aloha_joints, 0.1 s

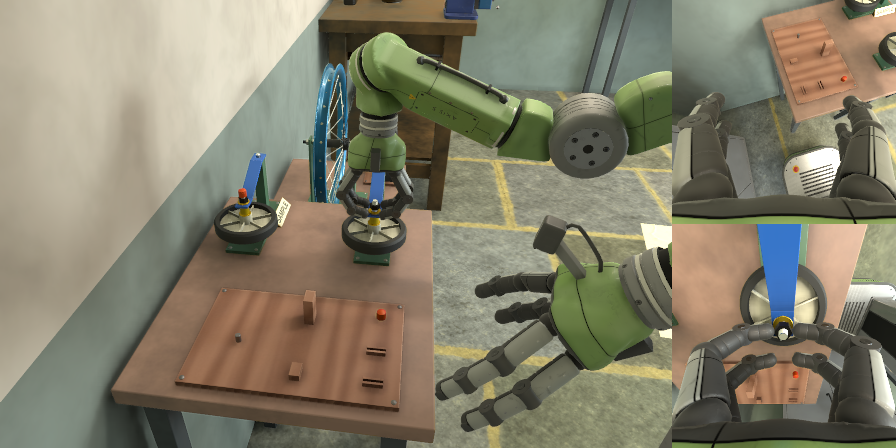R joints 9 -13 58 65 61 -143 -133, 482 -244 855, 0 7 -100, -100 -3 0, 18, tips 19 -17 131, 18 17 131, -18 17 131, -18 -17 130. L joints -14 -68 37 141 21 -76 107, 341 134 957, 69 -17 -70, -28 -96 -5, 126, tips 18 74 147, 18 -74 147, -18 -74 147, -18 74 147. Torso joints 705. Base. Camera 420 490 1333, 14 -82 -56, -99 -17 -1
[-0.239, -1.180, 0.645, 2.453, 0.375, -1.327, 1.873, 1.00, 0.018, 0.074, 0.147, 0.018, -0.074, 0.147, -0.018, -0.074, 0.147, -0.018, 0.074, 0.147, 0.161, -0.228, 1.019, 1.131, 1.065, -2.504, -2.322, 0.14, 0.019, -0.017, 0.131, 0.018, 0.017, 0.131, -0.018, 0.017, 0.131, -0.018, -0.017, 0.130, 0.705, 0.000, 0.000, 0.000]

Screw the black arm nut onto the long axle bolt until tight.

[-0.239, -1.180, 0.645, 2.453, 0.375, -1.327, 1.873, 1.00, 0.018, 0.074, 0.147, 0.018, -0.074, 0.147, -0.018, -0.074, 0.147, -0.018, 0.074, 0.147, 0.162, -0.211, 0.988, 1.155, 1.126, -2.585, -2.607, 0.09, 0.019, -0.015, 0.131, 0.018, 0.012, 0.131, -0.018, 0.012, 0.131, -0.018, -0.012, 0.130, 0.705, 0.000, 0.000, 0.000]
